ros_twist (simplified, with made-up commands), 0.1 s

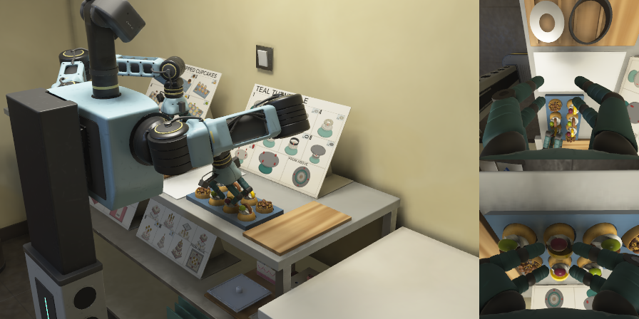R 408 -31 44, 29 0 -96, -1 100 0, 30, tips 19 -23 109, 19 23 109, -19 23 109, -19 -23 109. L 412 254 165, 0 0 -100, 100 0 0, 43, tips 19 30 131, 19 -30 131, -19 -30 131, -19 29 131. Base. Camera -552 -1180 774, 60 70 -37, 76 -65 -1

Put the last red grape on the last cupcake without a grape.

right_twist: {linear: {x: 0.004, y: 0.001, z: 0.035}, angular: {x: 0.00, y: 0.00, z: 0.00}}
right_gripper: {position: 0.030}
right_thumb: {thumb_x: 0.000, thumb_y: 0.000, thumb_z: 0.000}
right_index: {index_x: 0.000, index_y: 0.000, index_z: 0.000}
right_middle: {middle_x: 0.000, middle_y: 0.000, middle_z: 0.000}
right_ring: {ring_x: 0.000, ring_y: 0.000, ring_z: 0.000}
left_twist: {linear: {x: 0.000, y: 0.000, z: 0.000}, angular: {x: 0.00, y: 0.00, z: 0.00}}
left_gripper: {position: 0.043}
left_thumb: {thumb_x: 0.000, thumb_y: 0.000, thumb_z: 0.000}
left_index: {index_x: 0.000, index_y: 0.000, index_z: 0.000}
left_middle: {middle_x: 0.000, middle_y: 0.000, middle_z: 0.000}
left_ring: {ring_x: 0.000, ring_y: 0.000, ring_z: 0.000}
cmd_vel: {linear: {x: 0.000, y: 0.000}, angular: {z: 0.00}}
